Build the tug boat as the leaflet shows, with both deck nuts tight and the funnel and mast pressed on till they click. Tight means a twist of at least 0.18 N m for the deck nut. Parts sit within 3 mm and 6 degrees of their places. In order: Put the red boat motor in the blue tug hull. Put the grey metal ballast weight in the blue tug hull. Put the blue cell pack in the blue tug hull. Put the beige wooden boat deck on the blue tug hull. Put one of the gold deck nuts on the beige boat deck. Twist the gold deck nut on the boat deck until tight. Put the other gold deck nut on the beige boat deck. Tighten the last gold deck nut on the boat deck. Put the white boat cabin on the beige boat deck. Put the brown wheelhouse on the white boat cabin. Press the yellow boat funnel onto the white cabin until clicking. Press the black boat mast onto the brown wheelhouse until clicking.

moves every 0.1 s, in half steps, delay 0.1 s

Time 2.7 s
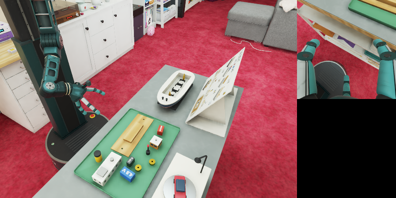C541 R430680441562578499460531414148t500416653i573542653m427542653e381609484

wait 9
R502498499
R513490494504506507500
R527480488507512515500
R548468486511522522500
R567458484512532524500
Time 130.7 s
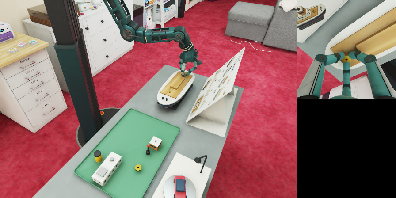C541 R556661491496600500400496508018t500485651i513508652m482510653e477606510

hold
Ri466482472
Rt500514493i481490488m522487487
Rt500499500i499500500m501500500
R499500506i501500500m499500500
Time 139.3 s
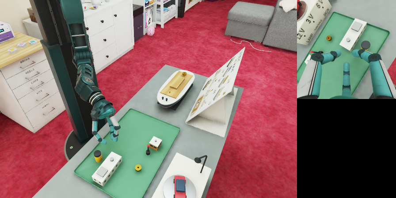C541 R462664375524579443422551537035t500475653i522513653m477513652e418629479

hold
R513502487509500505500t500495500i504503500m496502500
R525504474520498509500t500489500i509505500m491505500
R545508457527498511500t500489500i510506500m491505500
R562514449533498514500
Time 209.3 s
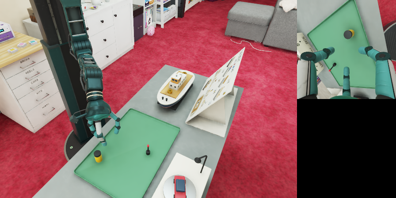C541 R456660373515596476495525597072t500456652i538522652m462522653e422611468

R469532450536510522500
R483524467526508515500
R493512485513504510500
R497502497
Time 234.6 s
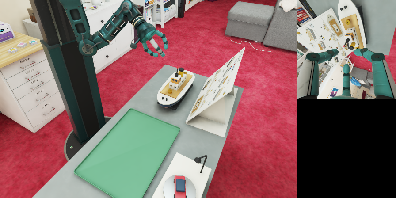C541 R517614467561579495488515598050t500467652i528516653m471517653e427611476

hold
hold
hold
hold
hold
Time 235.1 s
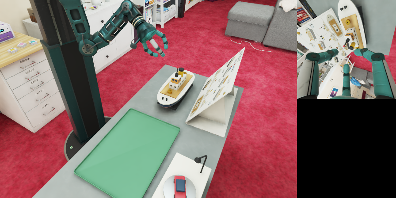C541 R517614467561579495488515598050t500467652i528516653m471517653e427611476

done
